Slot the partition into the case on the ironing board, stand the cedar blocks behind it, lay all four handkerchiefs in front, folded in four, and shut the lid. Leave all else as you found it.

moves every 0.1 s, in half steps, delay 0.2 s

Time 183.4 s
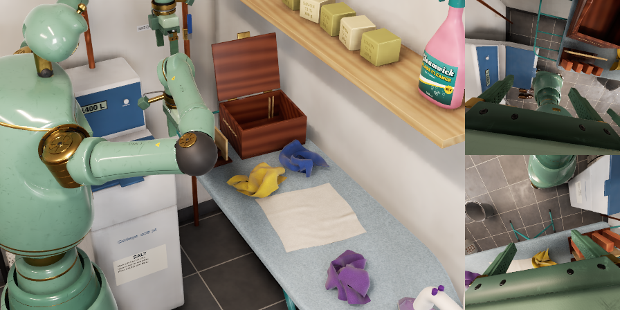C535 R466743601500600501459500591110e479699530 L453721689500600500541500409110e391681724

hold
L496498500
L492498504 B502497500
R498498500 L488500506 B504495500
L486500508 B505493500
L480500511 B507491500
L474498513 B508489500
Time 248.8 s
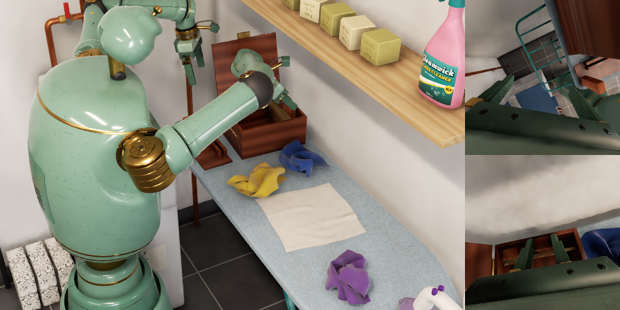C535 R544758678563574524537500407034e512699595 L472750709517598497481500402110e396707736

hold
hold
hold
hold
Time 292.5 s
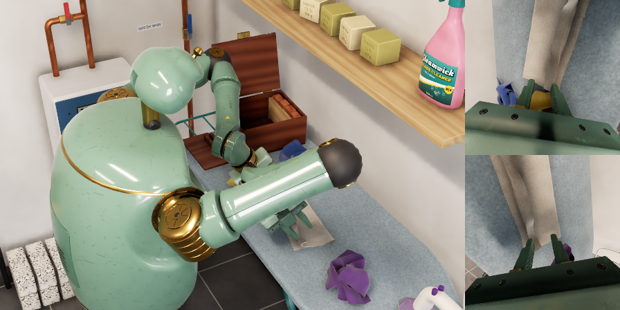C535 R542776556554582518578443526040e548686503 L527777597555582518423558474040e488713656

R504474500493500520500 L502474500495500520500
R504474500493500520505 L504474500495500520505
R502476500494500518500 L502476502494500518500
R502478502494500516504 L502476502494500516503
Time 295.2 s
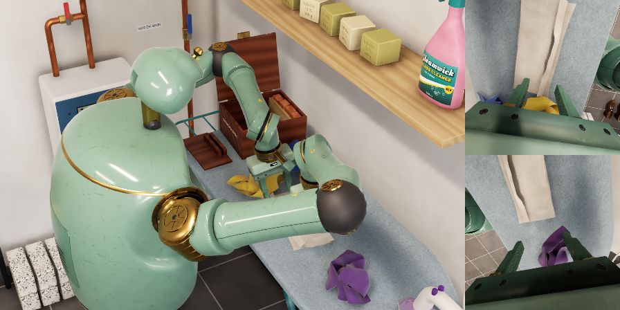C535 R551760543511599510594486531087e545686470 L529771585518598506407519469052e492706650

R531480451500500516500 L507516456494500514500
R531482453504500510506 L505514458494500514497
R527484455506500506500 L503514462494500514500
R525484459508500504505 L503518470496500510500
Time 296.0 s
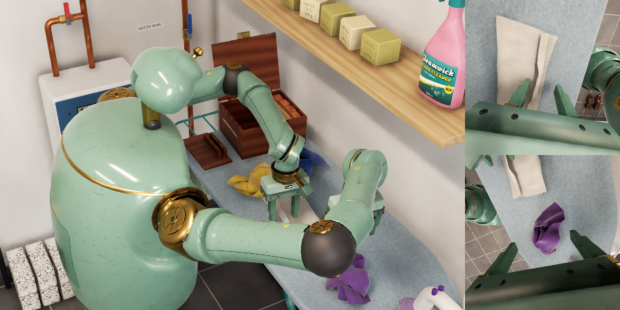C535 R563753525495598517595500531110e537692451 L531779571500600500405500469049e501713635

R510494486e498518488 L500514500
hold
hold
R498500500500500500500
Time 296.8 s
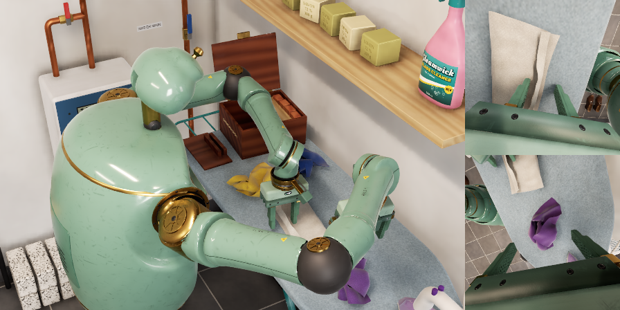C535 R566752521493598520595500531110e535697446 L531783571500600500405500469049e501716635

L488500496
L488498496
L488494496
L488492496
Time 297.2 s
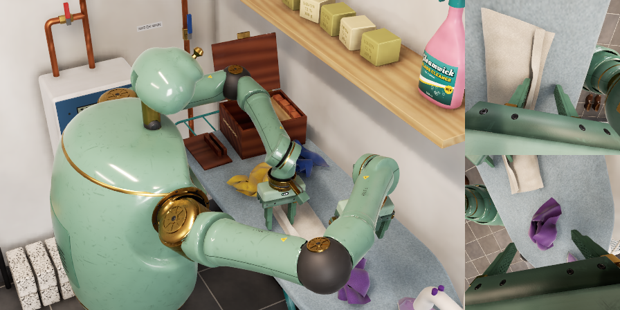C535 R566752521493598520595500531110e535697446 L529783570499600500405499469049e501716636

L486494496
L486496496
L486498496
L486500494
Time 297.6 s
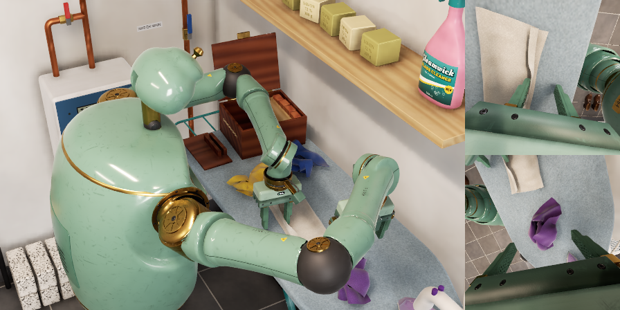C535 R566752521493598520595500531110e535697446 L526782569500600500405500469049e501715636

L486502494
L488502496
L488502496
L488500496
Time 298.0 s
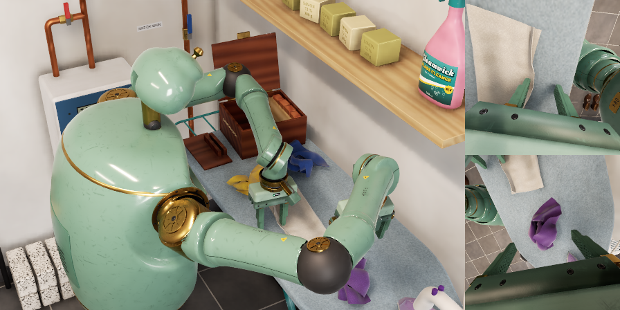C535 R566752521493598520595500531110e535697446 L523782568500600500405500469049e501714636

L490500498
L494500498
hold
hold
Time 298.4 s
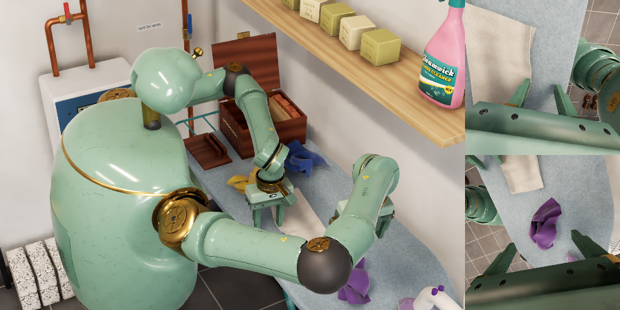C535 R566752521493598520595500531110e535697446 L522782568500600500405500469049e501714636

hold
L498478500500494498500
L500462502500488498500
L502466502500484500500
L506482504500482500500
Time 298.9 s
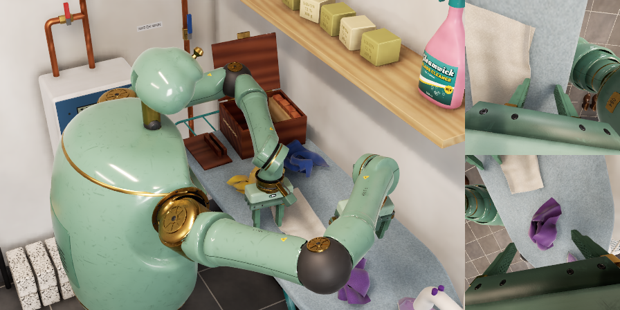C535 R566752521493598520595500531110e535697446 L521781568500600500406500467049e501713636

L508492504500480500500
L508496506500478500500
L508496506500476500500e498498504
L510496506500476500500
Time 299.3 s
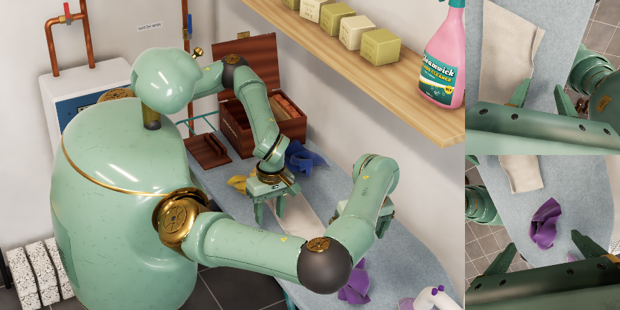C535 R566752521493598520595500531110e535697446 L523776568501600500411500455049e500708636

L512498506500474502500
L512498506500472502497
L512496506500470500500
L514496508500470498500
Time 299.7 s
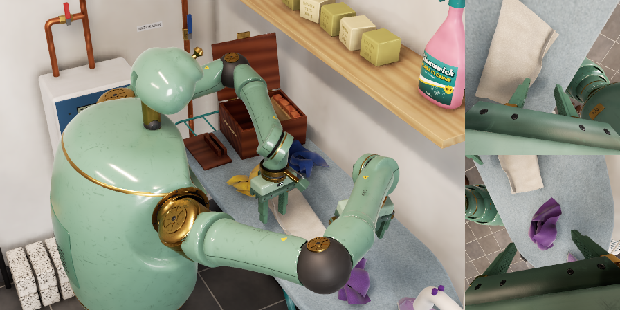C535 R566752521493598520595500531110e535697446 L525776570500600500420500439049e500707636

L514496508500468500500
L514498508500466500500
L516496508500466500500
L516496510500466500500
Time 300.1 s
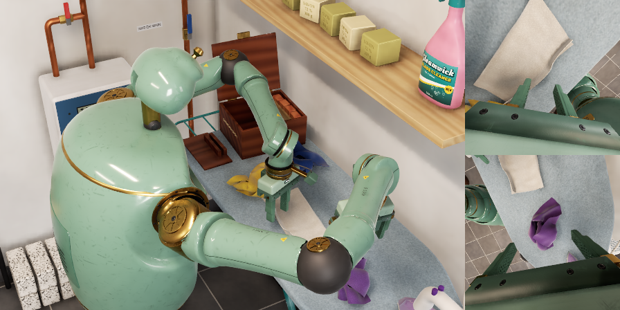C535 R566752521494598520595500531110e535697446 L528775571500600500436500423046e499704636

L514496510500466500500
L514496510500464500497
L516496508500464500500
L516496508500466500500
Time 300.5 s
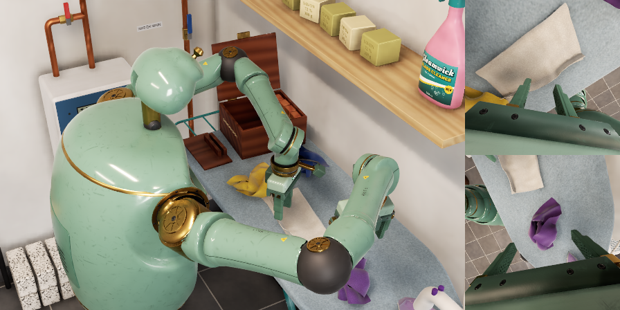C535 R566752521494598520595500531110e535697446 L532775573500600500458500409046e499702636

L514496508500468500500
L514496508500468500500
L514498508500470500500
L512498506500472500500
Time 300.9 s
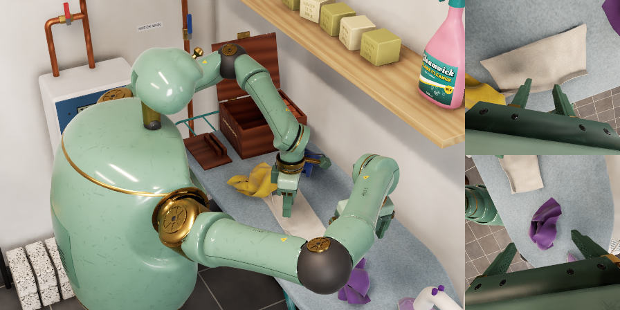C535 R566752521493598520595500531110e535697446 L535774575500600500482500402043e499700635

L510502506500474500500
L508506504500476500500
L506508504500476500500
L504508502500478500500
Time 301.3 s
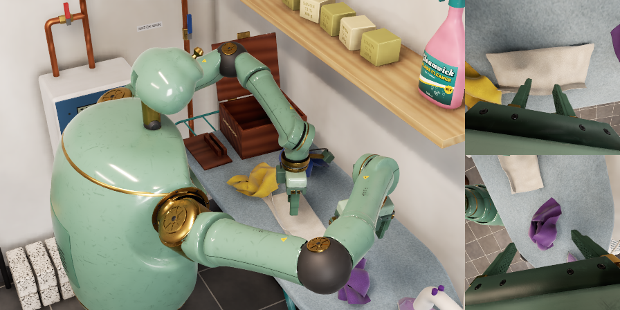C535 R566752521494598520595500531110e535697446 L538774576500600500504500400043e499698634

L504510502500480500500
L504510502500482500497
L504508502500482500500
L504508502500484500500
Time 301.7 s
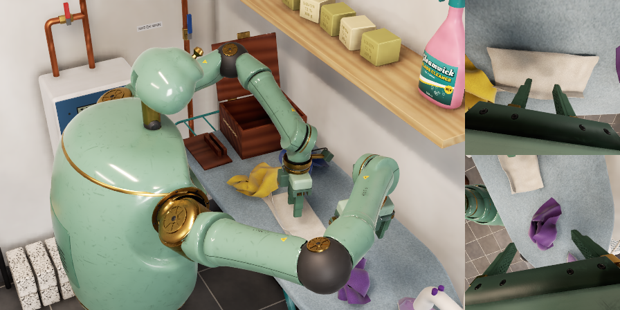C535 R566752521494598520595500531110e535697446 L539776577500600500520500402043e499698633

L502504502500490500500
hold
hold
hold
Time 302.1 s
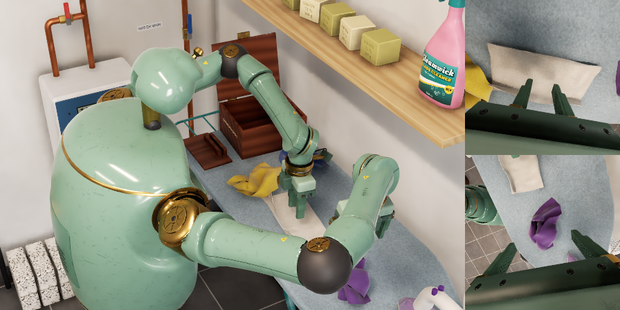C535 R566752521493598520595500531110e535697446 L540778577500600500531500405040e499698632

hold
L494500506500500500522
L490502512500500500540
L486502518500500500540
L485504520500500500538
L486508516
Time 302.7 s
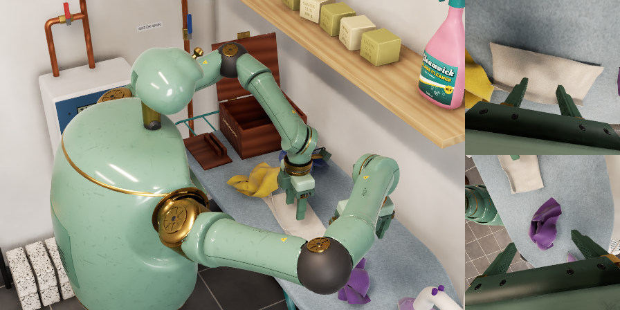C535 R566752521493598520595500531110e535697446 L539778579500600500531500405072e499698633

L490514510
L492518504
L496516502
L498508500
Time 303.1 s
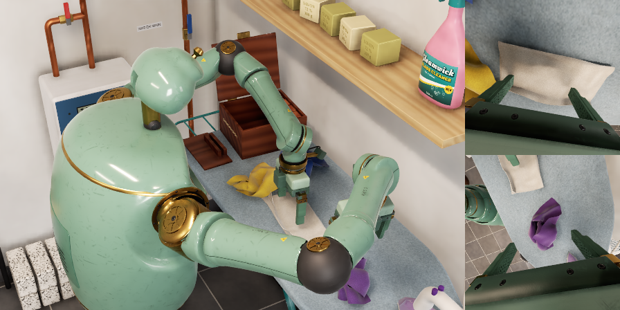C535 R566752521493598520595500531110e535697446 L537780582500600500531500405110e497698637

hold
hold
hold
L494498498
L490498498
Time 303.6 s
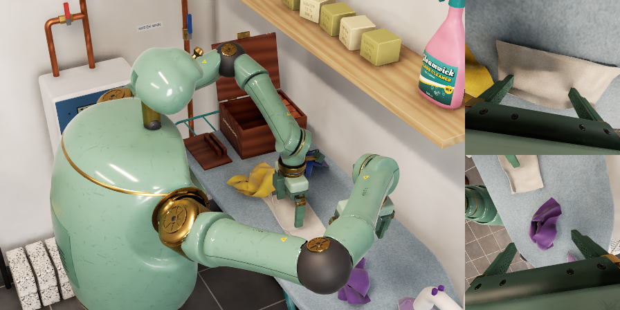C535 R566752521493598520595500531110e535697446 L536782582500600500531500405110e498700637

L488496496
L488496496
L488496496
L486496496
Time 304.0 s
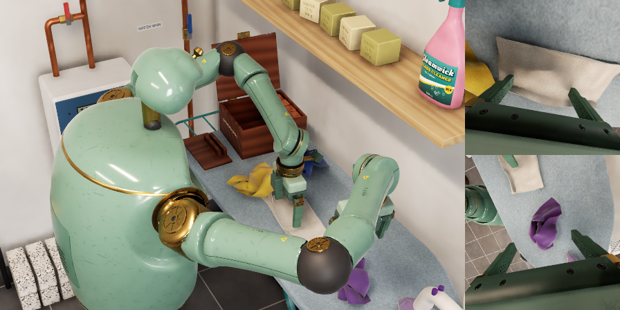C535 R566752521493598520595500531110e535697446 L535782582500600500531500405110e497699637

L484496496
L484498494
L486502494
L486504496
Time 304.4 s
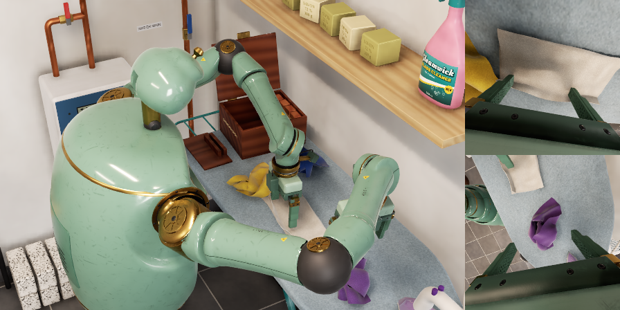C535 R566752521493598520595500531110e535697446 L532781581500600500531500405110e497698638

L488504496
L490506496
L490506496
L490506498
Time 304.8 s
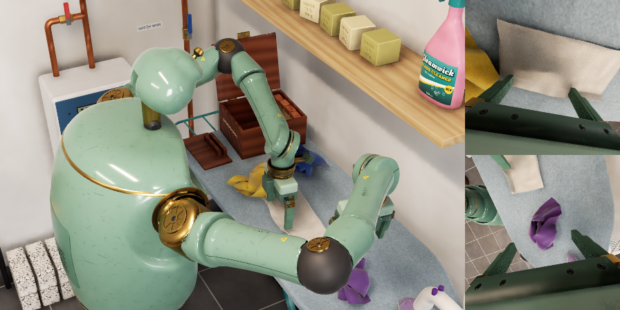C535 R566752521493598520595500531110e535697446 L529782580500600500531500405110e497697638

hold
hold
hold
L502498492
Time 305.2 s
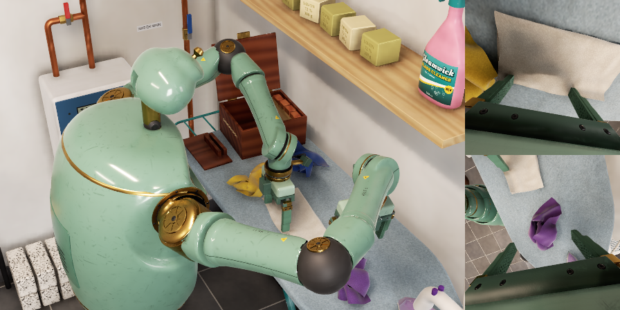C535 R566752521493598520595500531110e535697446 L528783579500600500531500405110e497698638

L506498484500498500500
L505498480
L505498478
L505500478
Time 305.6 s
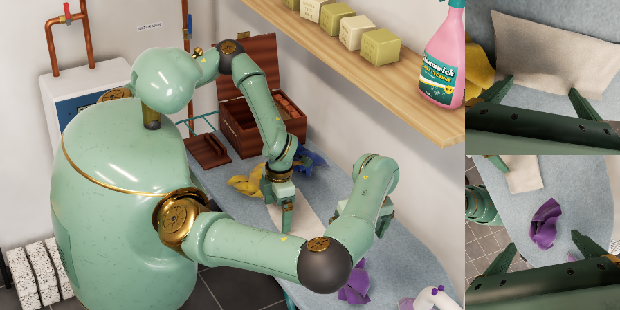C535 R566752521494598520595500531110e535697446 L529783578500600500532500405110e497698636

L507500476
L507498474
L507498474
L507500476
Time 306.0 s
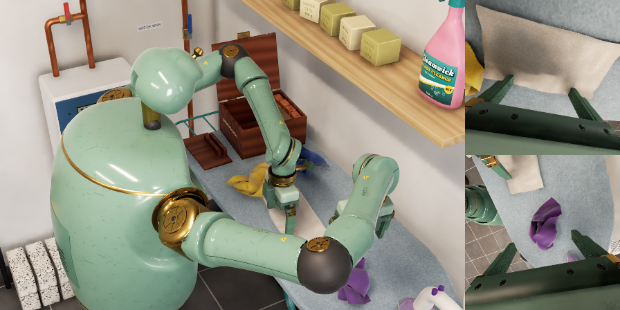C535 R566752521494598520595500531110e535697446 L530783573500600500532500405110e499698632

L507500478500500500500
L505500480
L504502482
L502502490
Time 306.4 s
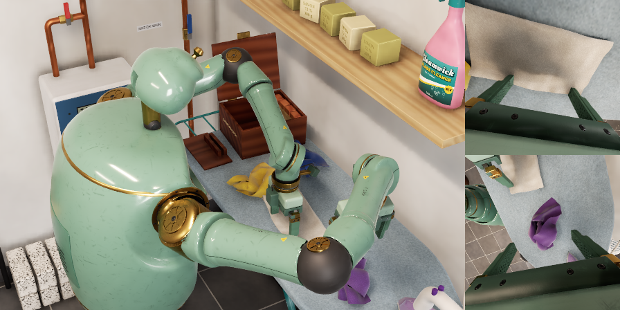C535 R566752521494598520595500531110e535697446 L532783568500600500532500405110e501699627

hold
L500498500
hold
L500498500500500500497
L500490502
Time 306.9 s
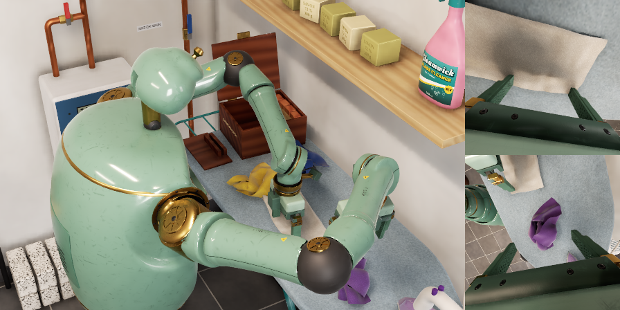C535 R566752521494598520595500531110e535697446 L533783566500600500532500405110e502699625

L502480504500500500489
L504476510
L508480516500502500477
L515486526
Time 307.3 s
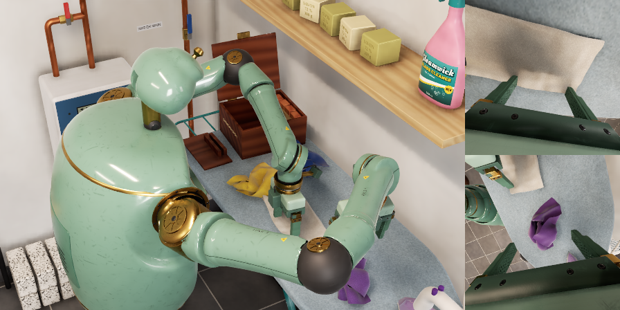C535 R566752521493598520595500531110e535697446 L533781566500600500532500405096e502698625

L521492533500500500481
L521496533
L519498532502500500487
L517498526
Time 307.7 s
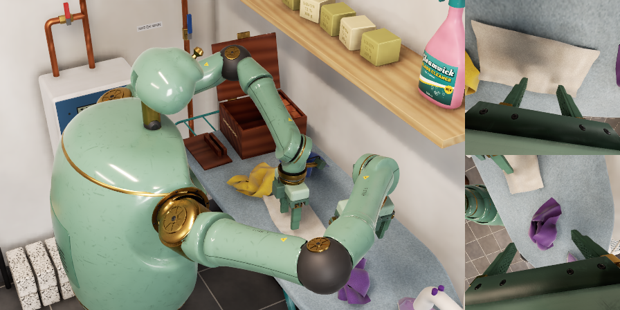C535 R566752521493598520595500531110e535697446 L536778571500600500531500405054e500698629

L513498520
L506498512
hold
hold
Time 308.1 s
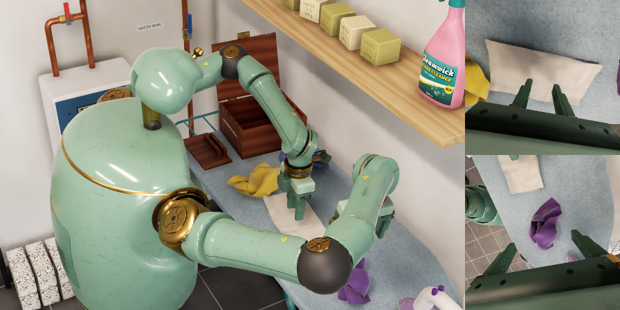C535 R566752521493598520595500531110e535697446 L540778577500600500531501405041e500698631

hold
L500504500
L500510502
L500516502498500500500
L500518502
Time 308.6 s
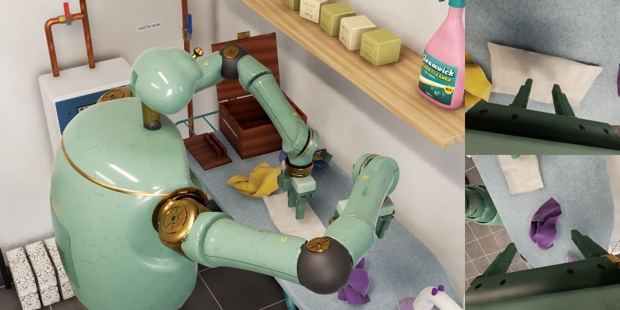C535 R566752521494598520595500531110e535697446 L540778577500600501531501405041e500699632

L500516502
L500512502500500498500
hold
L498502500
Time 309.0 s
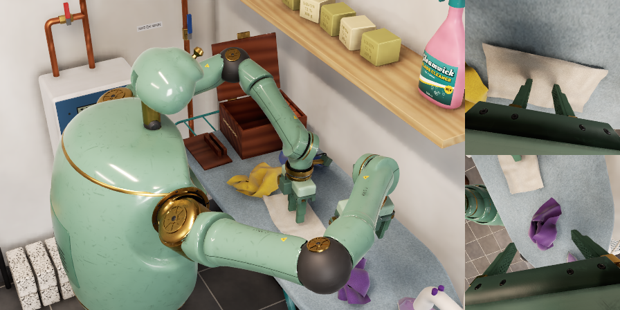C535 R566752521493598520595500531110e535697446 L540782578500600500531500405041e500701632

hold
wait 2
L498502500
L500504500
L500504500
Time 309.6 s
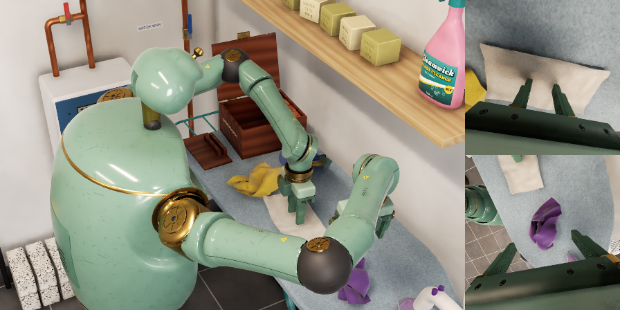C535 R566752521493598520595500531110e535697446 L540783578500600500531500405041e500702633

L500502500
L498502500
L498504500
L498504500
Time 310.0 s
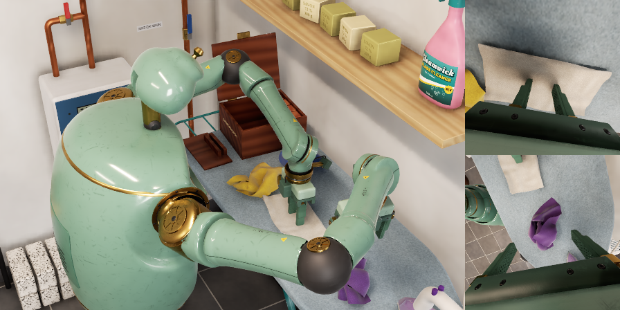C535 R566752521493598520595500531110e535697446 L540784578500600500531500405041e500702632

L498504500
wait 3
L498504500498500500490
L498502500498500500490
L498502500500498500490
L500504498500498500490
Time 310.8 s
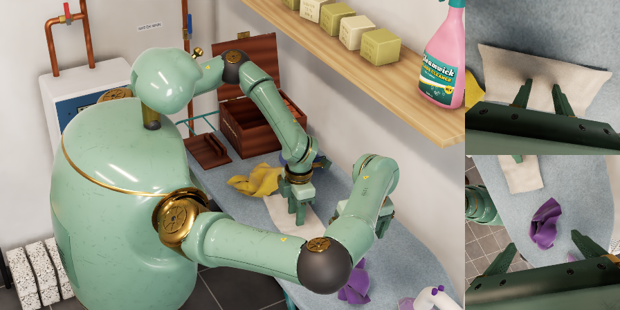C535 R566752521493598520595500531110e535697446 L540784578501600500531500405033e500703632

L500502498
L498502498498500500497
hold
hold
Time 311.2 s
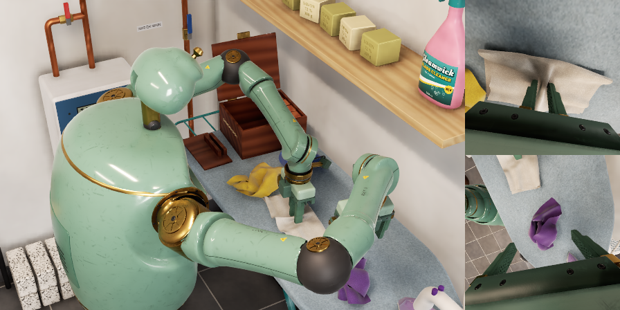C535 R566752521494598520595500531110e535697446 L540784578501600500532500405021e500702632

L500502500500502500491
L500504500500502500491
L500502500500500500495
L500502500500500500495
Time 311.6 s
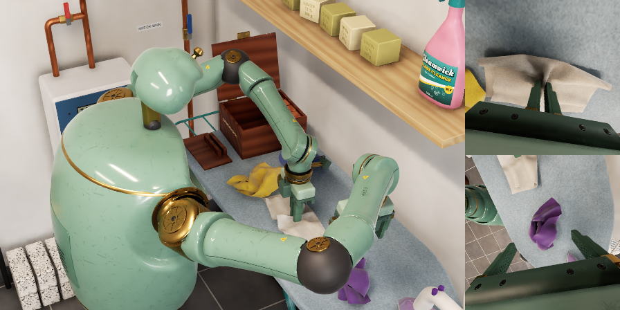C535 R566752521494598520595500531110e535697446 L540784578501600500531500405009e500703633

hold
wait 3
L500494500
L500486498
L500476498
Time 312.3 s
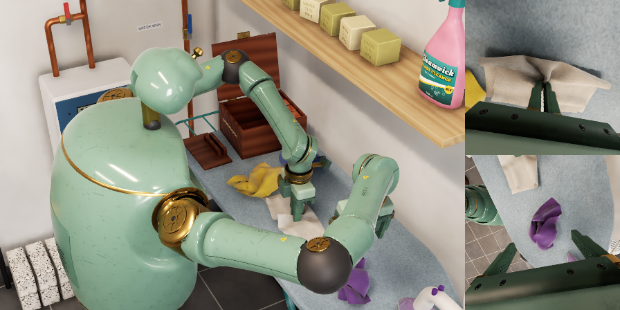C535 R566752521494598520595500531110e535697446 L540784578500600500531500405007e500703632

L498472500500498502500
L498474500
L500478500
L500486500
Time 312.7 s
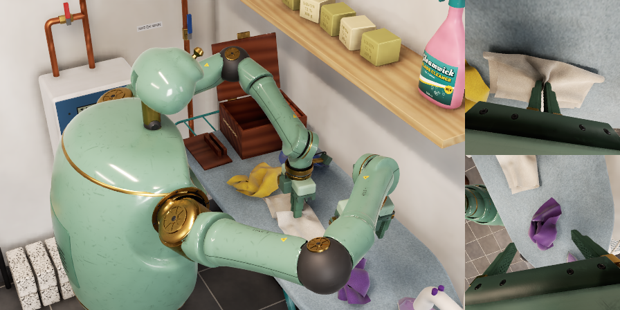C535 R566752521494598520595500531110e535697446 L540780578500600500532500405007e500700632

hold
hold
hold
hold
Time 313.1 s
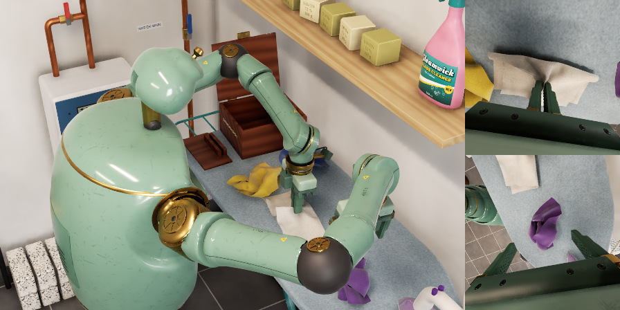C535 R566752521493598520595500531110e535697446 L540777578500600500532500405007e499698632

hold
L498500502
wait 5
L500504500
L500512500
L498518498500502500500
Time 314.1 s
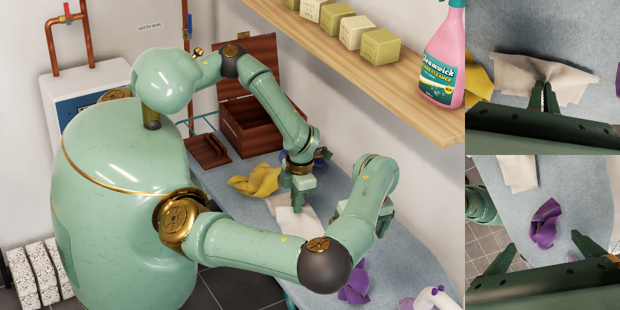C535 R566752521493598520595500531110e535697446 L540777578500600500532500405007e499698633

L498520498500502498500
L498518500
L498514500
hold
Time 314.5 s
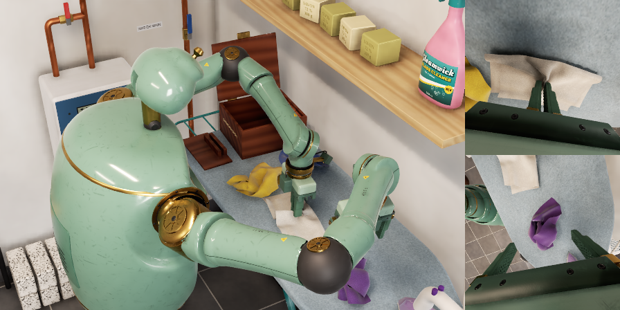C535 R566752521493598520595500531110e535697446 L540781578500600500531500405007e500701633

L500502500
hold
hold
hold
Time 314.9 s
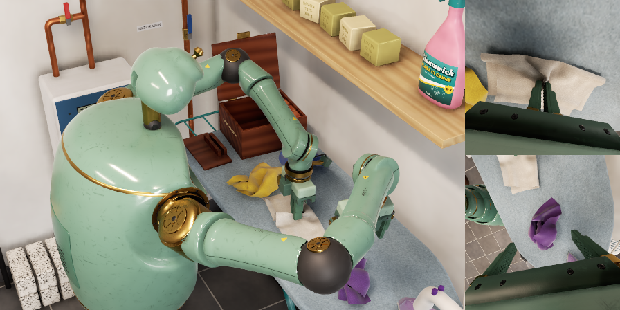C535 R566752521494598520595500531110e535697446 L540783578500600500531500405007e500702633

L498502500500500500505
L498504500500500500507
L498504500
L498504500500500500514
hold
